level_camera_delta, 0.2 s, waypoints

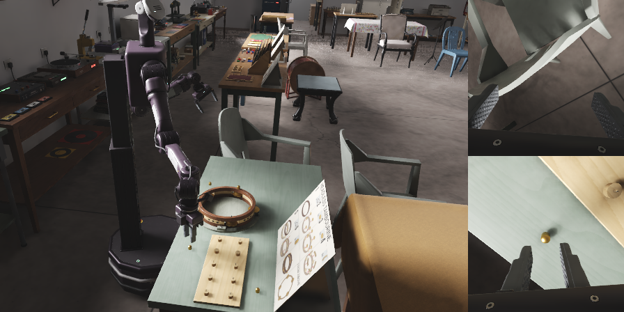R -134 912 1129, 0 100 0, 66 0 -75, 32. L -128 778 2233, 42 88 23, -68 47 -56, 110. Base. Camera 973, 2 45 89, 100 -3 0

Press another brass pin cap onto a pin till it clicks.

R500511500500500500500 L500500500500500500500 B500500500
